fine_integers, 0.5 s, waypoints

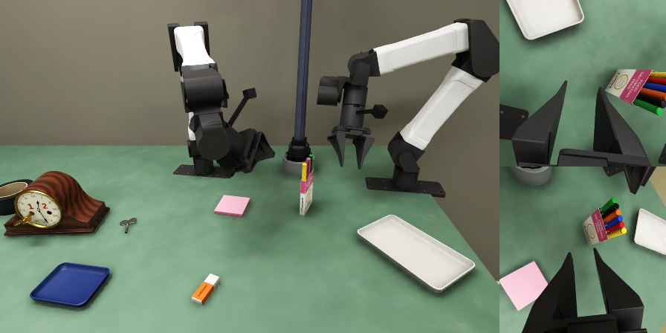R 237 -56 160, -37 55 -75, 34 83 44, 28. L 181 141 122, 46 -6 -89, 16 -98 15, 40. Camera 871 71 464, -86 -23 -46, -23 97 -5
23672,-5621,15993,-3216,-25485,-7297,2833,18125,14119,12176,29325,2846,7076,4000

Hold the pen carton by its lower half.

20949,-1701,19041,-3383,-23714,-7778,2833,14746,7882,9478,28730,-6146,8033,4000
